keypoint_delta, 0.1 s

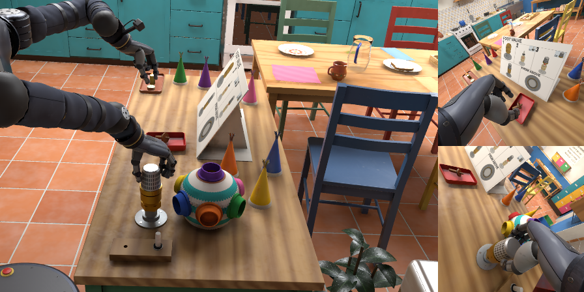R -131 664 992, 0 100 0, 79 0 61, 51, tips 15 14 124, 21 80 126, 4 80 125, -12 81 122, -28 82 109. L -176 542 1353, 32 93 -17, -46 0 -89, 16, tips 15 -25 124, 15 -69 126, 7 -44 74, -10 -40 66, -21 -38 59. Base. Camera 1615, 4 50 87, 100 -7 0

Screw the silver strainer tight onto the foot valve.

R501500500507500508493500494t500505500i500495500m500495500r500495500l500494500 L500500500498500496502500504t500500500i500500500m500500500r500500500l500499499 B500500500
